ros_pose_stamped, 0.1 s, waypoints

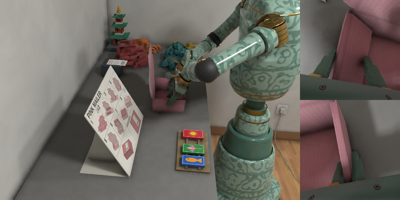R 457 -88 823, 50 3 -86, 5 -100 0, 9. L 446 121 857, 47 -6 -88, 7 -99 10, 55. Base. Camera 395 1504 1659, 9 -86 -50, -99 -12 2
right_pose: {position: {x: 0.4566, y: -0.0877, z: 0.8226}, orientation: {x: -0.965, y: -0.026, z: -0.260, w: 0.008}}
right_gripper: {position: 0.0086}
left_pose: {position: {x: 0.4457, y: 0.1207, z: 0.8573}, orientation: {x: 0.969, y: 0.046, z: 0.240, w: 0.043}}
left_gripper: {position: 0.0555}
base: {forward: 0.0000, left: 0.0000, turn_left: 0.000}

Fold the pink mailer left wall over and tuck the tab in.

right_pose: {position: {x: 0.4576, y: -0.0853, z: 0.8185}, orientation: {x: -0.963, y: -0.023, z: -0.267, w: 0.014}}
right_gripper: {position: 0.0050}
left_pose: {position: {x: 0.4452, y: 0.1257, z: 0.8373}, orientation: {x: 0.967, y: 0.036, z: 0.252, w: 0.007}}
left_gripper: {position: 0.0455}
base: {forward: 0.0001, left: 0.0000, turn_left: 0.000}
